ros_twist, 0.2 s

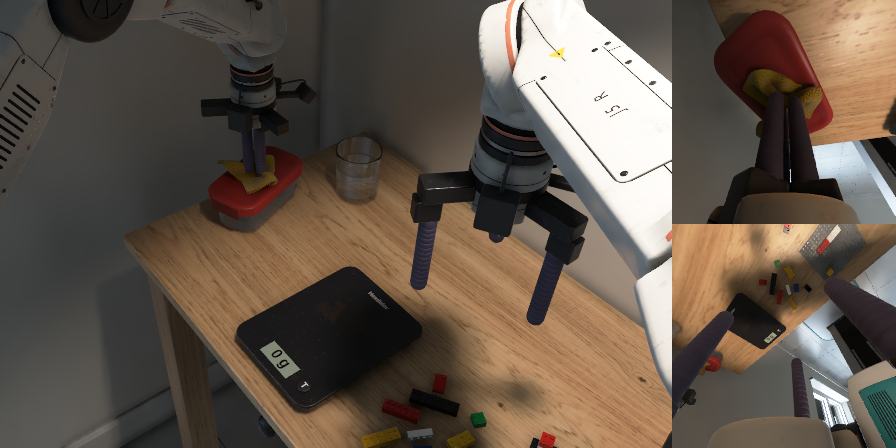R 592 26 282, 0 0 -100, 0 -100 0, 116. L 646 529 88, 0 0 -100, 0 -100 0, 9. Camera 161 -252 775, 48 57 -66, 78 -62 3

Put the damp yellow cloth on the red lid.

right_twist: {linear: {x: 0.000, y: 0.000, z: 0.000}, angular: {x: 0.00, y: 0.00, z: 0.00}}
right_gripper: {position: 0.116}
left_twist: {linear: {x: -0.001, y: 0.004, z: 0.008}, angular: {x: 0.00, y: 0.00, z: 0.00}}
left_gripper: {position: 0.034}
